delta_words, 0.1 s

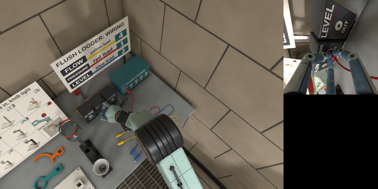R -214 930 413, -65 57 50, 23 78 -59, 6, tips 0 -6 142, 13 6 145, -12 6 145. Base. Camera 995, -1 88 48, 100 1 0

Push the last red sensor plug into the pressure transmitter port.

R left 1 tipaway 0 close 6t500501499i488495493m513495494 B500500500
